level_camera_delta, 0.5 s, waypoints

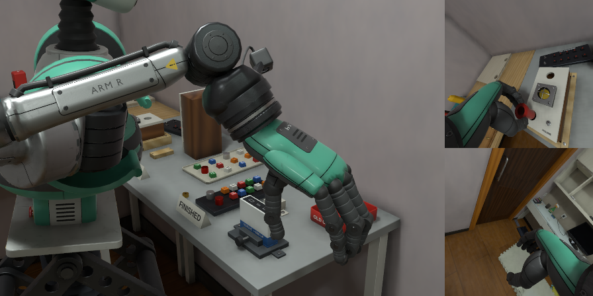R 88 302 469, 1 100 -1, 92 -1 -40, 60, tips 15 9 124, 21 84 125, 4 84 125, -12 85 122, -27 87 109. L -396 495 1562, 2 100 -2, -12 -2 -99, 28, tips 15 -24 124, 24 -66 125, 7 -67 125, -10 -43 56, -22 -42 51. Base. Camera 645, -1 39 92, 100 3 0

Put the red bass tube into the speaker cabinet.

R500499499500500500501t500499500i500500500m500500500r500500500l500500500 L500506500500502499486t501484496i498509498m500507498r500500500l500500500 B500500500
